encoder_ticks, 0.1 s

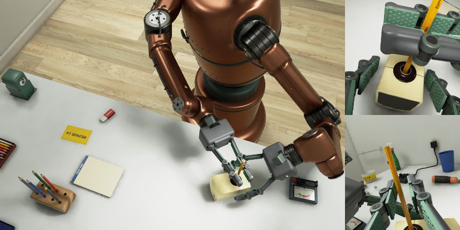R joints 114 -18 -74 46 -131 -6 41, 395 636 137, -1 100 1, 100 1 0, 22. L joints -19 42 72 109 -85 82 -37, 395 620 52, 81 -14 -56, -17 -98 0, 85. Torso joints 177. Camera 699 876 993, -20 -51 -84, -91 41 -2
3345,1841,1204,2575,561,1985,2510,22,1834,2522,2868,3290,1080,2980,1626,85,177

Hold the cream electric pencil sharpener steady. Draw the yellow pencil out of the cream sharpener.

3363,1849,1206,2583,570,1992,2518,22,1845,2510,2898,3291,1112,2975,1616,85,177
